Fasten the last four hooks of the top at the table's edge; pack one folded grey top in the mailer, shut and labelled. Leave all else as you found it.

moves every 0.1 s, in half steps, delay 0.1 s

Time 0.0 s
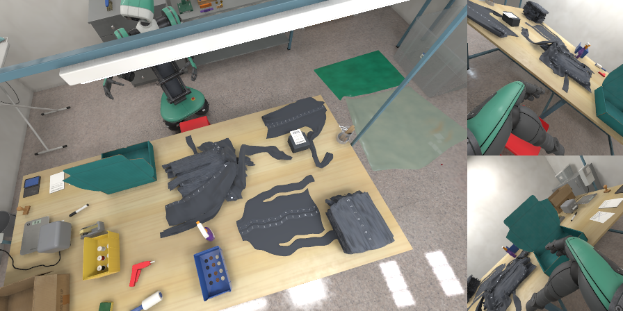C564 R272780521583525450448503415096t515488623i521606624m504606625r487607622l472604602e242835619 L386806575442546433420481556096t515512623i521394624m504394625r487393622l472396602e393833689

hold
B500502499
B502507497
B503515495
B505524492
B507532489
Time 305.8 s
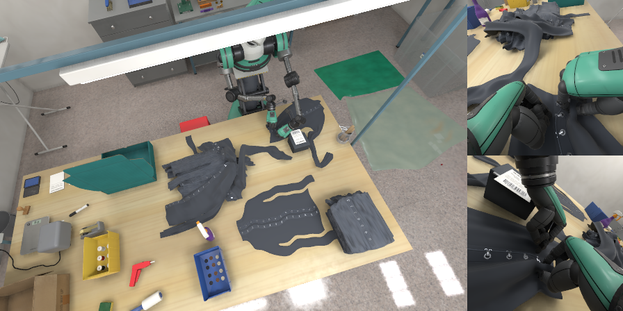C564 R549860480501599486502486401000t515540623i516555625m507545562r490543556l478542551e474839548 L557861470475589538575493566000t521456580i517453624m506457575r490460566l478461560e585806547

R500498502498496500500 Li499495502
R499500504496494501500
R499500504496494501500
R499500504498494500500 Li499495502
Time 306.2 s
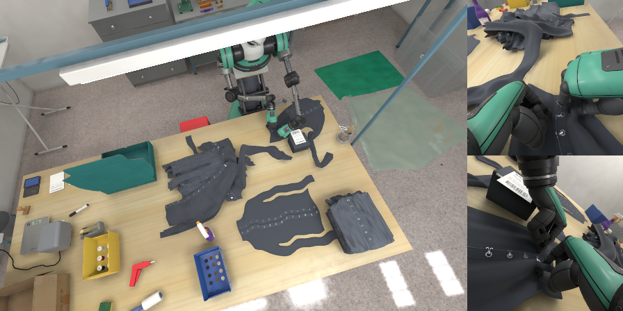C564 R549860481501599484505484401000t515540623i516555625m507545562r490543556l478542551e473839548 L557861470475589538575493566000t521456580i517453624m506457575r490460566l478461560e585806547

R499500502498496500500
hold
hold
R500500500500498500500 Li499494502
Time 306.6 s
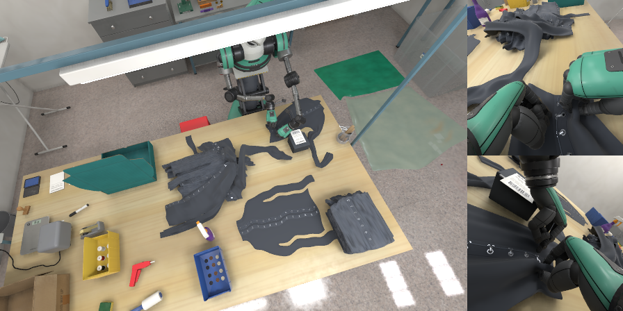C564 R549860481501598483507483402000t515540623i516555625m507545562r490543556l478542551e472840549 L557861470475589538575493566000t521456580i517453624m506457575r490460566l478461560e585806547

hold
hold
L501490496
L504478493498502499500
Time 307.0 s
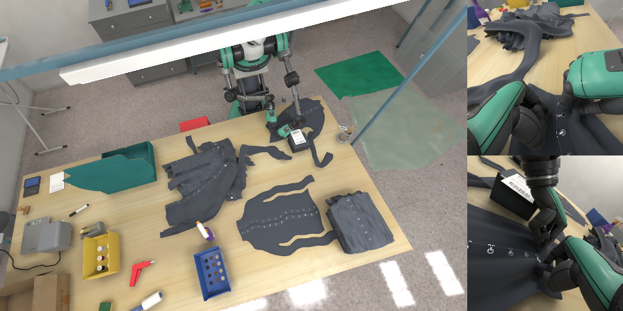C564 R549860481501598483508483402000t515540623i516555625m507545562r490543556l478542551e471840549 L557861470475589538575493566000t521456580i517453624m506457575r490460566l478461560e585806547

L505466488491506498500i499495501
R500498502 L505464488485512499500i500502499
L505464488483516498500i501504499
L506468490483516498500i500503499
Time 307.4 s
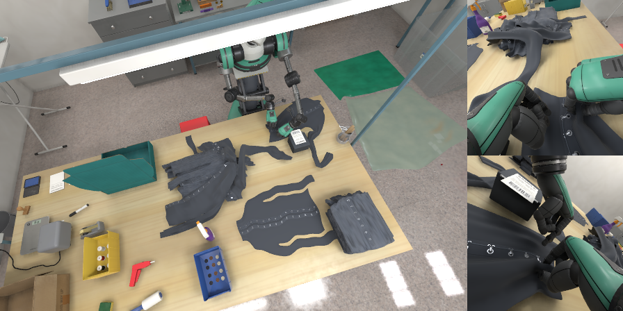C564 R549860481501598483508483402000t515540623i516555625m507545562r490543556l478542551e471840549 L558855467478592533579497562000t521456580i517449625m506457575r490460566l478461560e585804546

L504480493487512499500i500503499
L503492497
Li500498501
Li500498501
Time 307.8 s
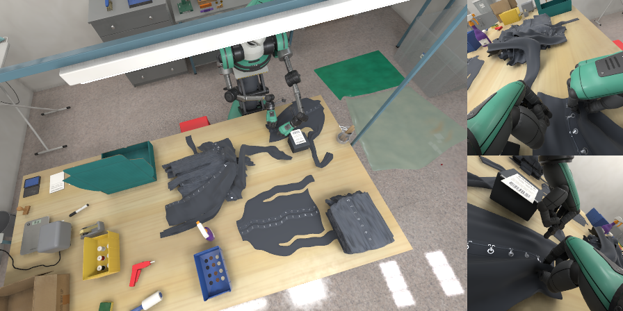C564 R549860481501598483508483402000t515540623i516555625m507545562r490543556l478542551e472840549 L559852466480594528583501556000t521456580i518454624m506457575r490460566l478461560e586802546

hold
Lt500500502i499496501
Lt499501515i498483504
Lt497517537i497466504
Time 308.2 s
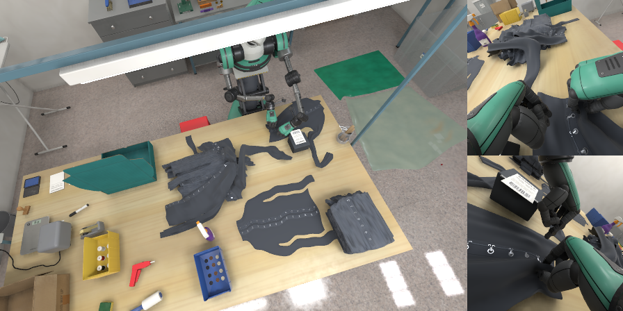C564 R549860481501598483508483402000t515540623i516555625m507545562r490543556l478542551e472840549 L559852466480594528583501556000t521456582i517450625m506457575r490460566l478461560e586802546

Lt495545541i499457501
Lt496550526i500462496l501500499
Lt497538507i500474495
Lt499519498
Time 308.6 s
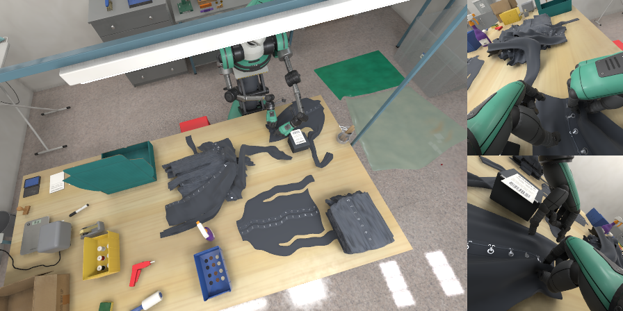C564 R549860481501598483508483402000t515540623i516555625m507545562r490543556l478542551e472840549 L559852466480594528583500556053t516499625i515405627m506457575r490460566l478461560e586802546

hold
Lt500504499i500497499
Lt500493501i500504501
R501500496498492499500 Lt500487501i500510501
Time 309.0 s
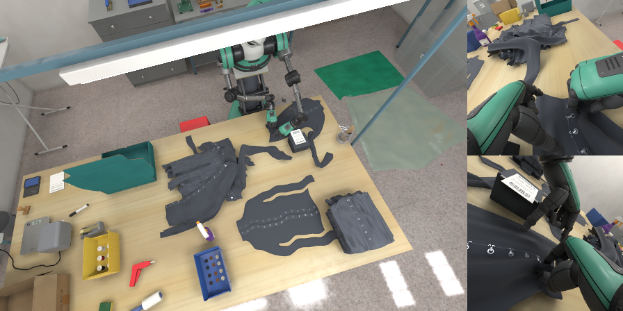C564 R549860481501598483508483402000t515540623i516555625m507545562r490543556l478542551e472840549 L559852466480594528583500556070t515512623i515395624m506457575r490460566l478461559e586802546

R502500491494484499500 Lt500485501i500511501
R502500489494480499500 Lt500489500i500513500
R502498491494480499500 Lt500489500i500512500
R502498491493480498500 Lt500487500i500512500
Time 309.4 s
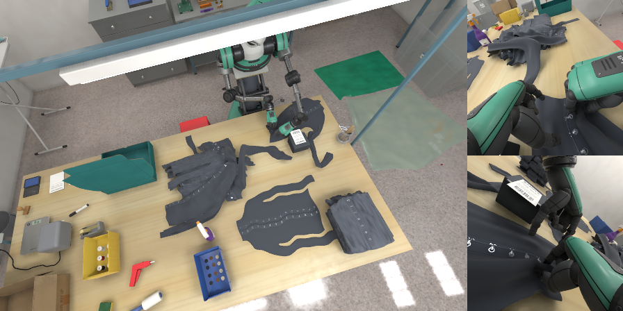C564 R549860480503598480518480404000t515540623i516555625m507545562r490543556l478542551e469840548 L559852466480594528583500556046t515495625i515411625m506457575r490460566l478461559e586802546

R500500492493480498500 Lt500488500i500512500
R501500496 Lt500490500i500512500
Lt500491500i500512500
Lt500492500i500505500
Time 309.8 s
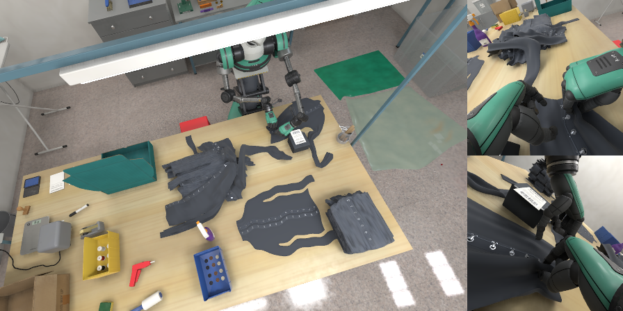C564 R550860478507597477528476407000t515540623i516555625m507545562r490543556l478542551e464840548 L559852466480594528583500556025t515481625i515426625m506457575r490460566l478461559e586802546

R500500500 Lt500498500i500505500
Lt500497500
Lt500496499i500506499m500500499
Lt501485496i502515496m500500497r500500497l500499498
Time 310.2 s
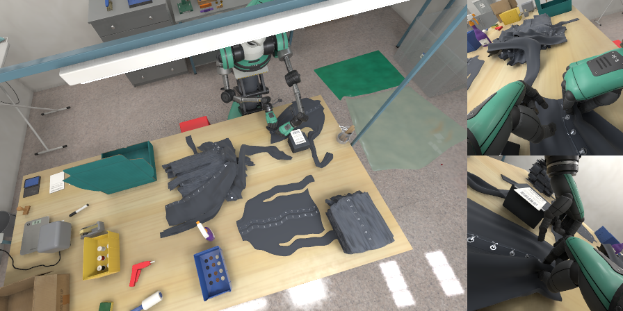C564 R550860478507597477527476407000t515540623i516555625m507545562r490543556l478542551e465840548 L559852466480594528583500556016t515476625i515432626m506457574r490460566l478461559e586802546

Lt500497499i500503499m500499500r500499500l501500500
Lt501492498i501507498m500500499r500500499l501500499
L499500502t499507502i498492502m500500502r500500502l500500501
L499506502500502500500i499494502l500500501
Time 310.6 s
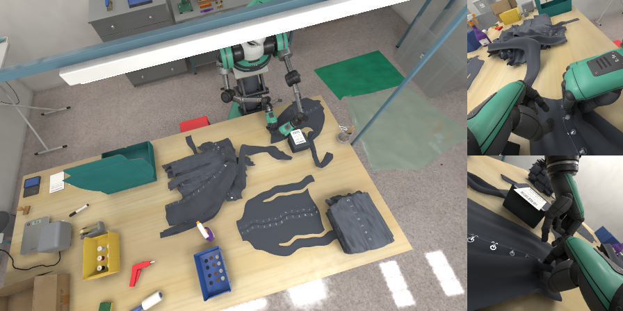C564 R550860478507597477527476407000t515540623i516555625m507545562r490543556l478542551e465840548 L559852466480594528583500556003t516467622i516440623m506457573r490460565l479461558e586802546

L497512505500504500500r500500501
L495514505500506500500
L495514505500508500500
L497514505500508500500
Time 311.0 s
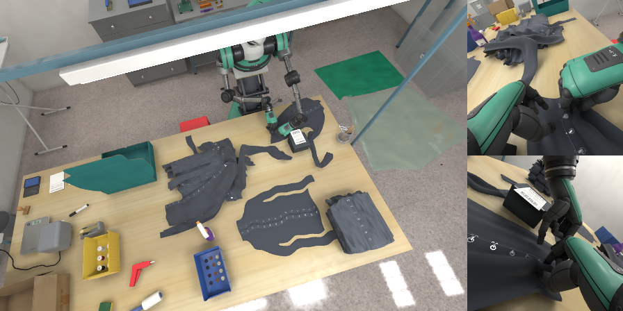C564 R550860478507597477527476407000t515540623i516555625m507545562r490543556l478542551e465840548 L558854467481594529584501554013t515474624i515433626m506457574r490460566l479461560e585802546

L497512505500506498500
L497508505
hold
hold
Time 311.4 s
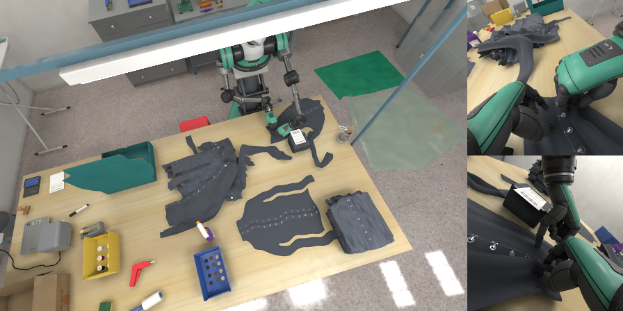C564 R550860478507597477527476407000t515540623i516555625m507545562r490543556l478542551e465840548 L558856467483594529586500551013t515474624i515433626m506457574r490460566l479461560e583800545

L500500500
hold
hold
L497502503498504500500
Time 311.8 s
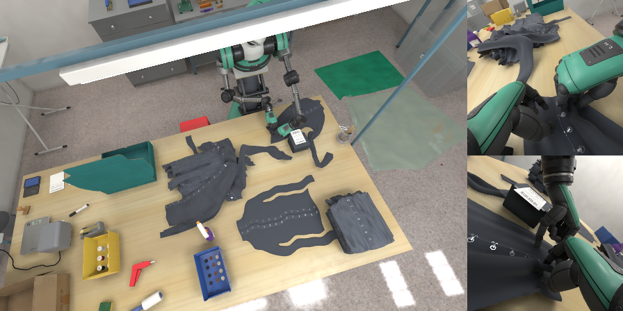C564 R550860478507597477527476407000t515540623i516555625m507545562r490543556l478542551e465840548 L558856467483594529586500551013t515474624i515433626m506457574r490460566l479461560e583800545

L494506508496506501500
L492510510496508501500
L492510510496506501500
L494510508496506501500
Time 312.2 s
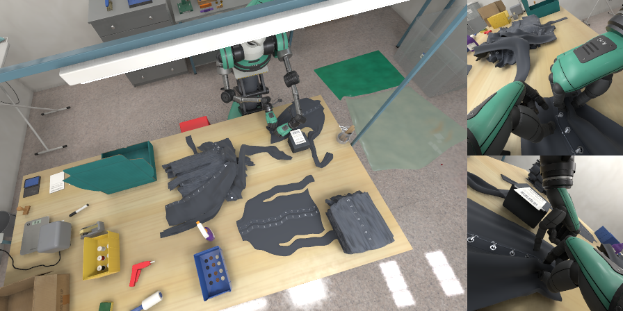C564 R550860478507597477527476407000t515540623i516555625m507545562r490543556l478542551e465840548 L557858469484595528588501547013t515474624i515433626m506457574r490460566l479461560e584803546

L495512505496504501500
L497512503
L499512502
L500508500
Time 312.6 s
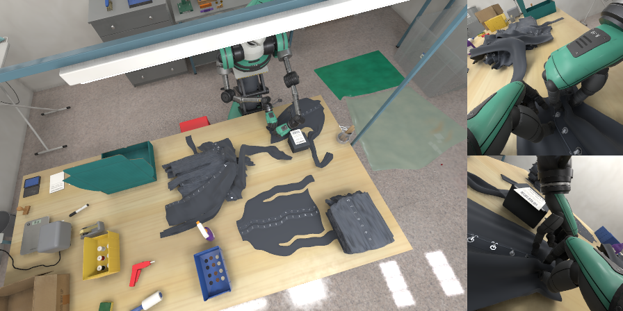C564 R550860478507597477527476407000t515540623i516555625m507545562r490543556l478542551e465840548 L556860470484595526589503545013t515474624i515433626m506457574r490460566l479461560e584806547

hold
hold
hold
L499500502
L499494502t500502500i500497500
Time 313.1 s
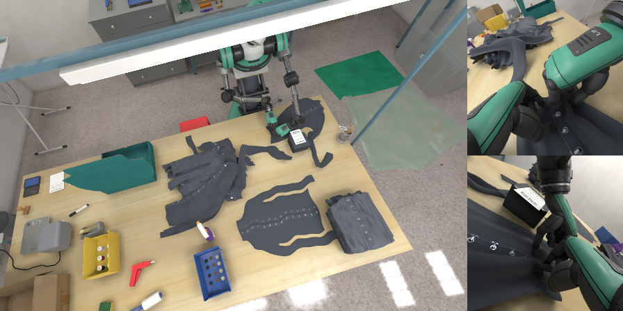C564 R550860478507597477527476407000t515540623i516555625m507545562r490543556l478542551e465840548 L556860469484595526589503545013t515474624i515433626m506457574r490460566l479461560e584805547

L500494502t500506500i500494500
hold
Lt500504500
Lt500501500
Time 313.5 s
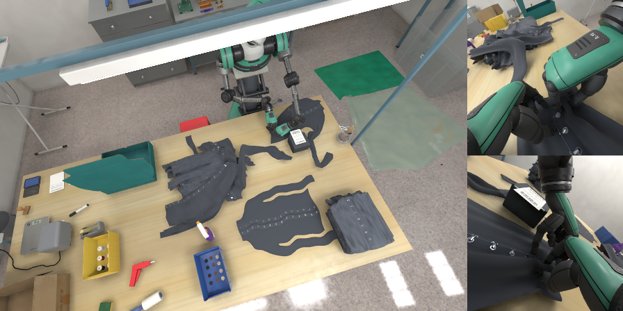C564 R550860478507597477527476407000t515540623i516555625m507545562r490543556l478542551e465840548 L556859470484595526589503545020t515478624i516429626m506457574r490460566l479461560e585806547

hold
L500500500500502500500
L498500500500504498500t500499500
L497502503497508497500
L497506503
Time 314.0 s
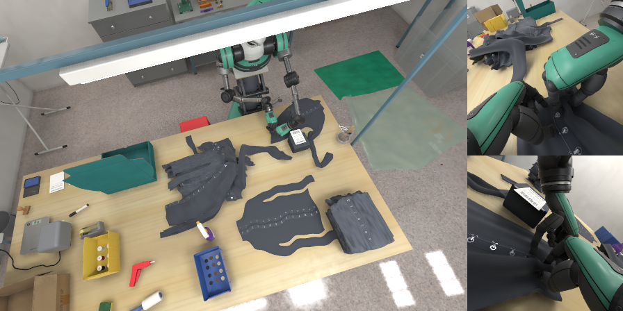C564 R550860478507597477527476407000t515540623i516555625m507545562r490543556l478542551e465840548 L556859470484595527590503544022t515479624i515427626m506457574r490460566l479461560e584805547

L499510502
hold
L500506500
hold
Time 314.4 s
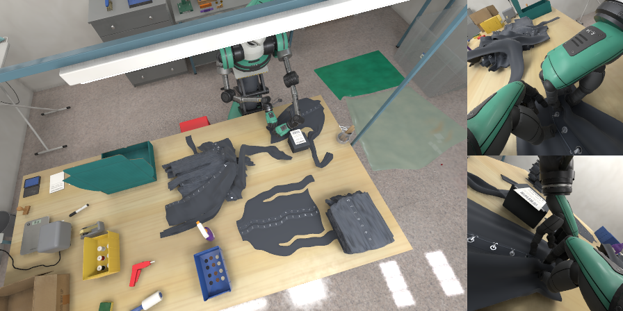C564 R550860478507597477527476407000t515540623i516555625m507545562r490543556l478542551e465840548 L556860470486596526591502542021t515479624i515427626m506457574r490460566l479461560e583805546

hold
hold
R501500498500502500500 Lt499500500
R503500495500504500500
R505500495500506500500 Li499501499
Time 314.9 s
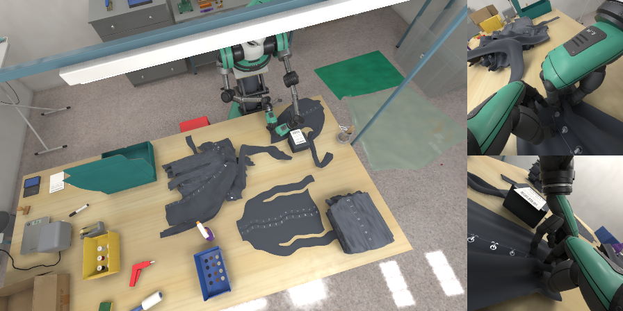C564 R550860478507597477527476407000t515540623i516555625m507545562r490543556l478542551e465840548 L556860470486596526591502542021t516479624i516427626m506457574r490460566l479461560e583805546

R505500495500506500500 Lt498500500
R505500495500506500500
R505500495500506500500
Lt499497500i500502500
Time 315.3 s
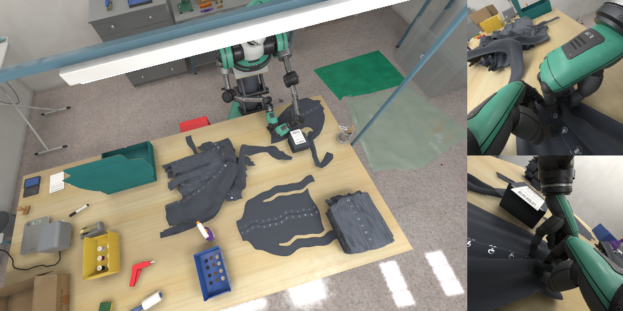C564 R550860477506597477524476406000t515540623i516555625m507545562r490543556l478542551e467839548 L556860470486596526591502542021t516479624i515428625m506457574r490460566l479461560e583805546

R501500498 Lt500492499i501506500m500500498r500500498l500500498
Lt500487498i501511499m500500497r500500497l501500497
Lt500489498i501509498m500500497r500500497
Lt499494499i500505499m500500497r500500497l501499497
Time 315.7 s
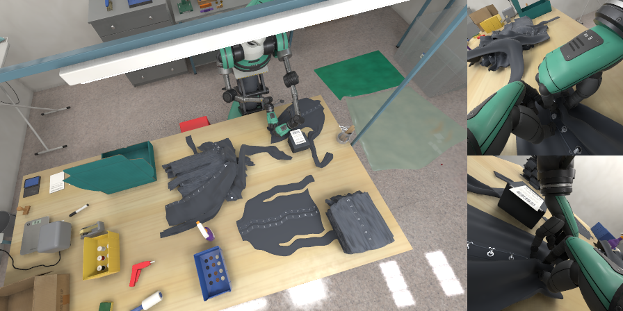C564 R551860477506597477521476405000t515540623i516555625m507545562r490543556l478542551e468839547 L556860470486596526591502542013t516474624i516433625m506457573r490460564l479461558e583805546

Lm500500497r500500497
Lt499498500m500500497r500500497l500500498
Lt499497500m500500497r500500497l500500498
Lt499498500i500500501m500500497r500499498l500499498
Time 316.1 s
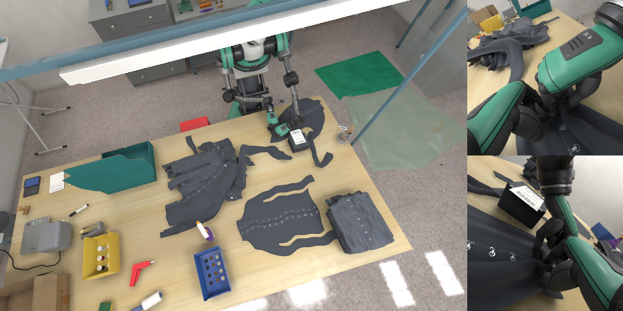C564 R551860477506597477522476405000t515540623i516555625m507545562r490543556l478542551e468839547 L556860470486596526591502542007t516470623i516438624m506457569r490460561l479460555e583805546

R501502498504500501500 Lt499499500i500499501m500499499l500499499
R501504498507500502500 Lt499500500m500499501r500499501l500500501
R501504498509500502500 Lm500500502r500500502l500501502
Li499499500m500500503r500500503l500501503
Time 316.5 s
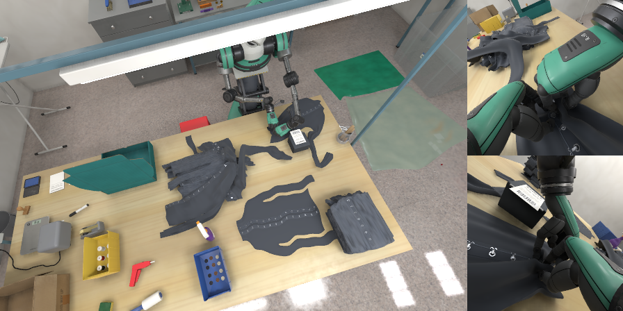C564 R551860477505597478522478405000t515540623i516555625m507545562r490543556l478542551e469839547 L556860470486596526591502542007t516470623i516437625m506456566r490459559l479459553e583805546

Lm500500503
R502502500 Li500499500m500500503r500500502l501500502
Lt499501501r500500502
Lm500500502l500500501
L500502500l500500501
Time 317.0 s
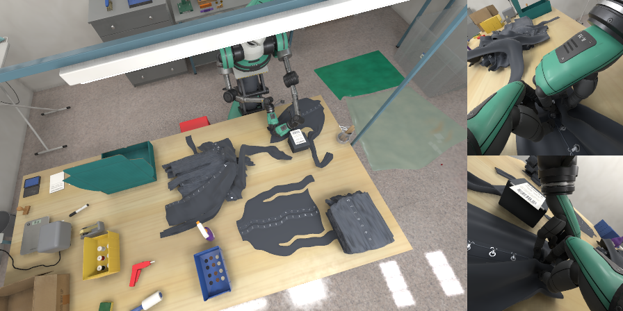C564 R551860476505598481522481404000t515540623i516555625m507545562r490543556l478542551e470839547 L556860470486596526591502542008t516470624i516436625m506457571r490459563l479460557e583805546

L500498498i499499500
L501492496m500500501r500500501
L503492489502496501500l500500501
L507492486502492501500
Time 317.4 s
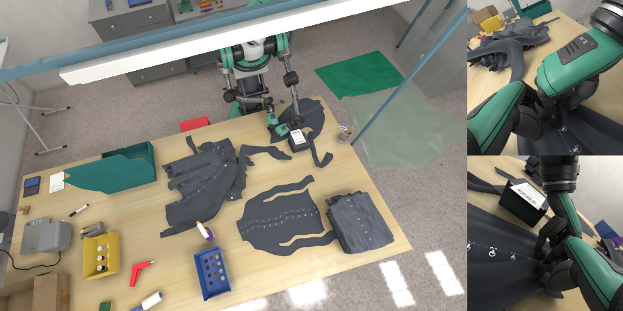C564 R551860476505598481522481404000t515540623i516555625m507545562r490543556l478542551e470839547 L556859469486596526591502542010t515471624i515435625m507457572r490459564l479460558e583804546

L504496491502494501500t500507500i500494501m500500502r500500502l500500501
R500502500 Lt500508500i500493501l500500501
Lr500501501
hold
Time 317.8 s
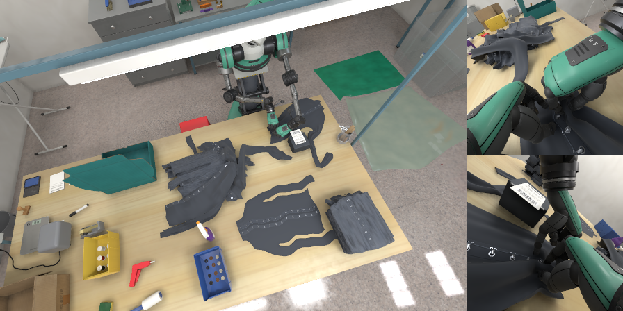C564 R551860476505598481522481404000t515540623i516555625m507545562r490543556l478542551e470839547 L557859468484595527589502545019t515477625i515429626m507457574r490459566l478461559e580798543

R500500500 L500500500
L498496499501496504500
L495494497502490510500
L493492498503486514500
L491492498504484516500
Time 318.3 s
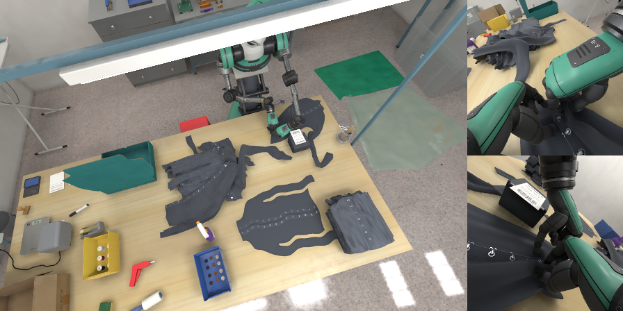C564 R551860476505598481522481404000t515540623i516555625m507545562r490543556l478542551e470839547 L556858467481594527588504547021t515479624i515428626m507457574r490460566l478461559e581800544

L489494498505488511500
L488498501504492507500
L486502503501496504500
L491508506
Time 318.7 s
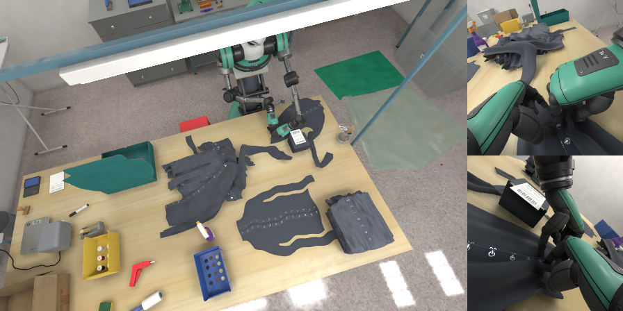C564 R551860476505598481522481404000t515540623i516555625m507545562r490543556l478542551e470839547 L553857467471592527583509555021t515479624i515428626m507457574r490460566l478461559e583804546

L495510503
L498512500
L498510500
hold
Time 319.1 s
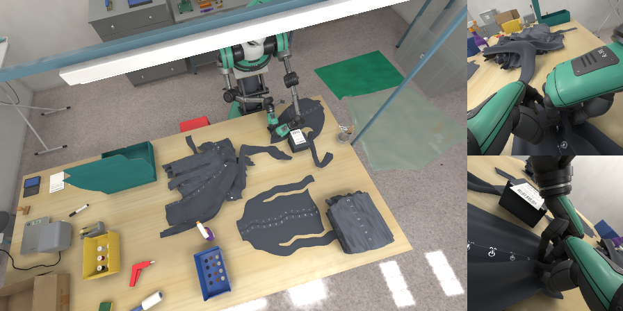C564 R551860476505598481522481404000t515540623i516555625m507545562r490543556l478542551e470839547 L552858468470592527583510555021t515479624i515428626m507457574r490460566l478461559e584807548

hold
hold
L500504500t499500500
L500506500
L500508500
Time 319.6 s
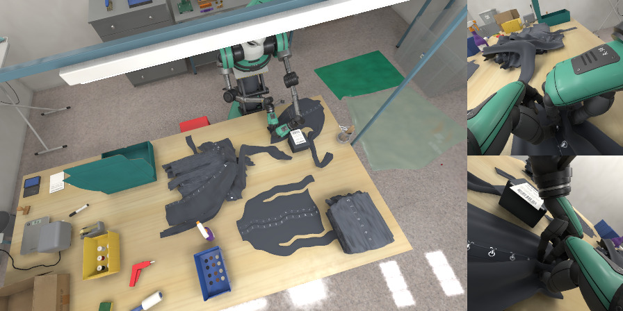C564 R551860476505598481522481404000t515540623i516555625m507545562r490543556l478542551e470839547 L552859468471592527583510555021t515479624i515428626m507457574r490460566l478461559e584807547

L500508502
hold
hold
Lt498501500
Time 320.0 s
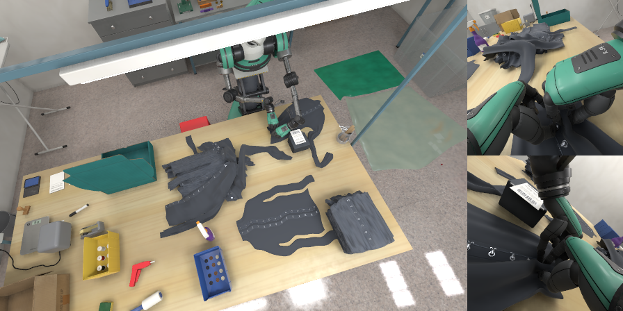C564 R551860477505598481522480404000t515540623i516555625m507545562r490543556l478542551e470839547 L552859468471592527583510555020t516478624i515428626m507457574r490460566l478461559e584807547

L498508500
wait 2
Lt497501500
L500504502
L500498502
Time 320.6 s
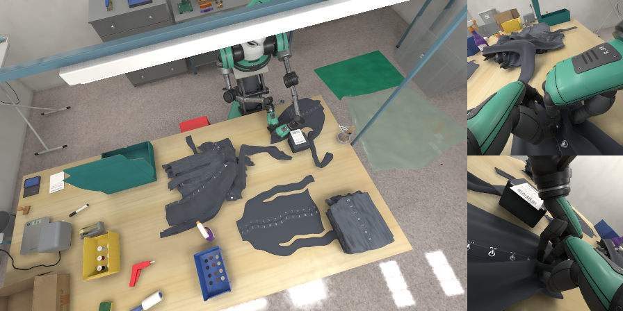C564 R551860477505598481522480404000t515540623i516555625m507545562r490543556l478542551e470839547 L552859468471592527583510555021t516479624i515428626m507457574r490460566l478461559e583807547

L500492500
L503490495
L504490491t498501501
L505494486t500500501
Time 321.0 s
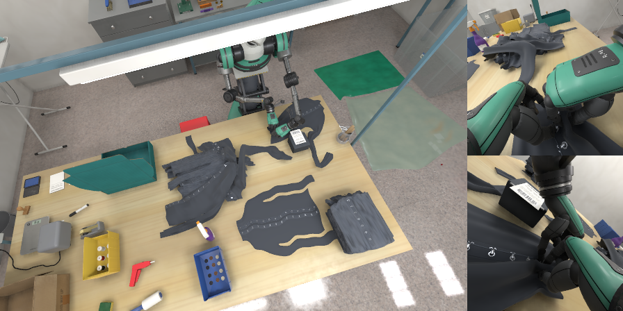C564 R551860476505598481522481404000t515540623i516555625m507545562r490543556l478542551e470839547 L552858468471592527583510556021t514479624i515428626m507457574r490460566l478461559e584807547

L506498490t502499500e466422469
Le469432475
hold
hold
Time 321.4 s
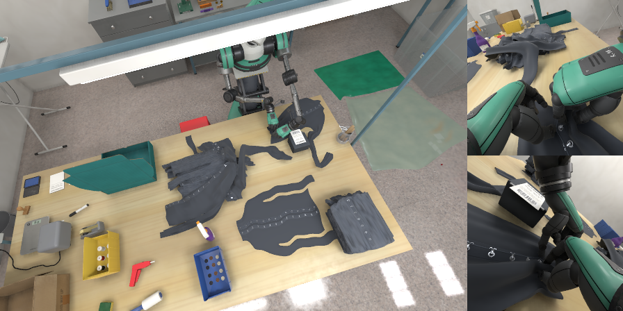C564 R551860476505598481522481404000t515540623i516555625m507545562r490543556l478542551e470838547 L553857466470591527583510555021t515479625i515428626m507457574r490460566l478461559e579795543

hold
hold
hold
L503498495498496499500e524544513
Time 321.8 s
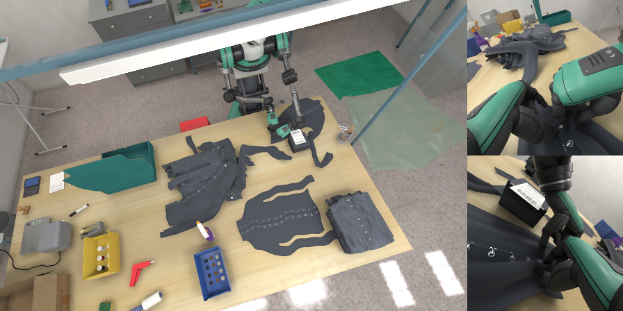C564 R551860476505598481522481404000t515540623i516555625m507545562r490543556l478542551e470838547 L554857466470592527583510555021t515478624i515428626m507457574r490460566l478461559e578794542

L503498497498492499500e545584534
L504500501497490497500
L501502504497490497500
L500498498493486498500
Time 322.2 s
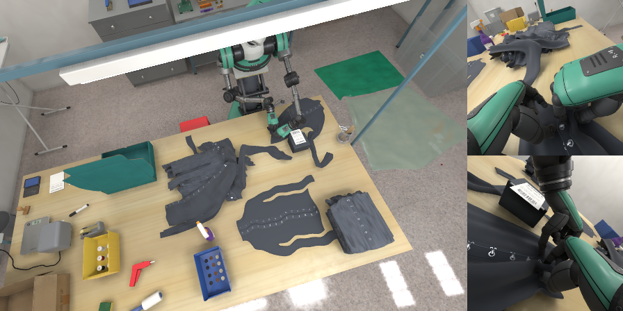C564 R551860476505598481522481404000t515540623i516555625m507545562r490543556l478542551e470838547 L554857465471592525580510559021t515478624i515428626m507457574r490460566l478461559e584806547

L501500498493484496500
L503502497495484495500
L501506498495488497500
L500512498498492499500
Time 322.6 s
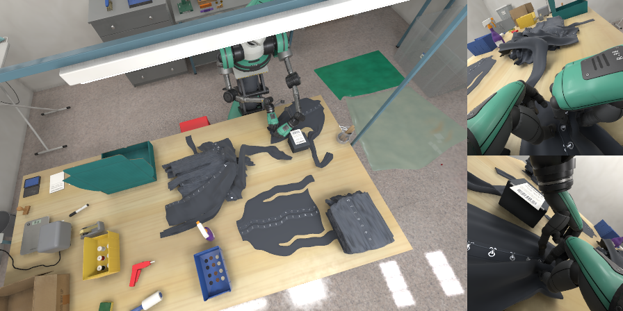C564 R551860476505598481522481404000t515540623i516555625m507545562r490543556l478542551e470838547 L554858464472594517574510567021t515478624i515428626m507457574r490460566l478461559e589814553

R500500500 L500514498
L500508500
R500498502e493494487
R499498502e487492482
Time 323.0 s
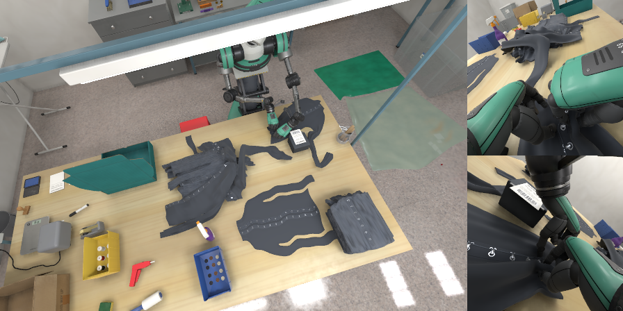C564 R551860476505598481522481404000t515540623i516555625m507545562r490543556l478542551e470838547 L554859464472595516572510568021t515478624i515428626m507457574r490460566l478461559e589816554

Re488492484 L500504500
R499498502 Lt500501500
R499498502
R497500505
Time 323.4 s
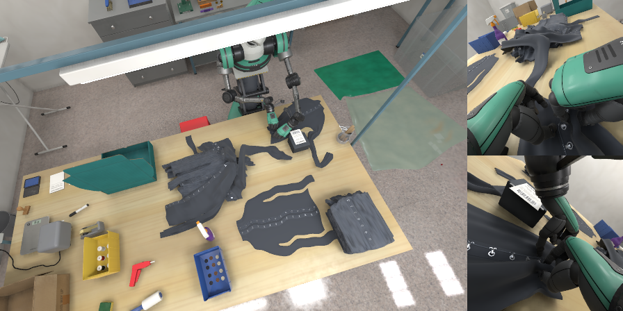C564 R551860477505598481521480404000t515540623i516555625m507545562r490543556l478542551e468837544 L554860464472595516572510568021t516478624i515428626m507457574r490460566l478461559e589816554

hold
R499500502 L498502500
R499498502 Lt499501501
hold
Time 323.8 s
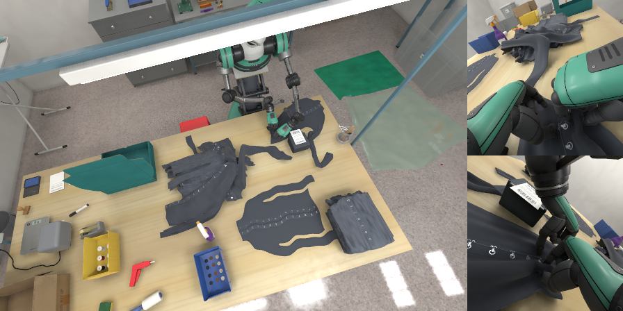C564 R551860477505598481522481404000t515540623i516555625m507545562r490543556l478542551e467837544 L554860464472595516572510568021t515478624i515428626m507457574r490460566l478461559e589816554

hold
R500500500 Lt499501500
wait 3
R499500502
R499498504498500500500 L500504500
R499498504
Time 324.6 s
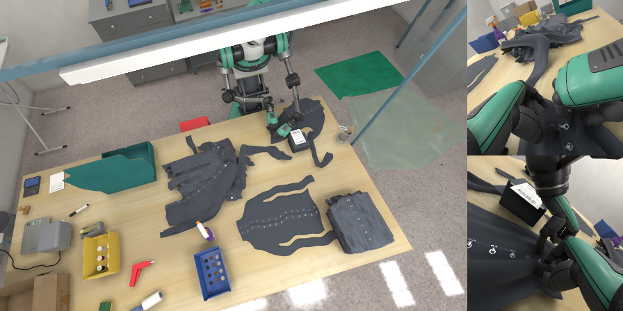C564 R550860478505598481522480404000t515540623i516555625m507545562r490543556l478542551e467838545 L554859464472595516572510568021t515479625i515428626m507457574r490460566l478461559e589816554

R499500502498500499500
R499500502
R499500502
hold
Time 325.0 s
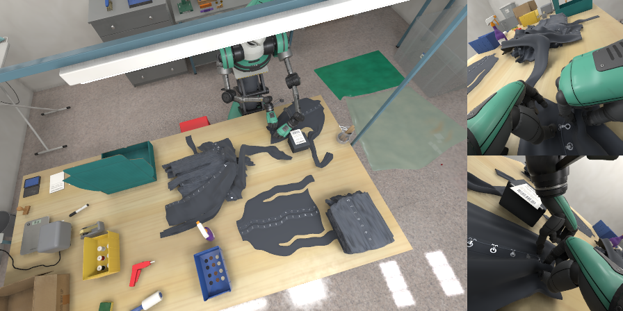C564 R550859478505598480521479405000t515540623i516555625m507545562r490543556l478542551e466838545 L554859464472595516572510568021t515479625i515428626m507457574r490460566l478461559e589816554

hold
hold
L500498502
L500492502
L503486503
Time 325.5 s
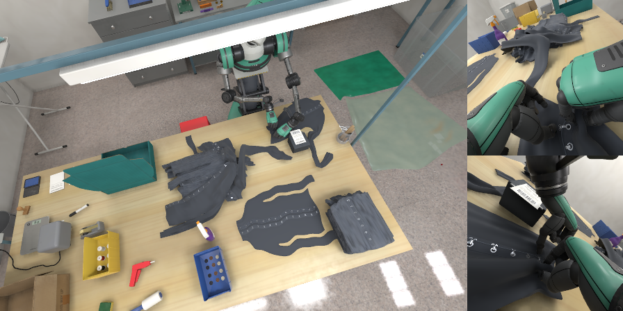C564 R550859479505598480521479405000t515540623i516555625m507545562r490543556l478542551e466838545 L554859464472595516572510568021t515479625i515428626m507457574r490460566l478461559e589816554

L503482503500502500500t499502499i500498499
R499498502498496500500 L501488506500510498500t500504500i500496500
R497500505496494501500 L500494508499518496500i500496500
R497500505496492499500 L500500510501522494500
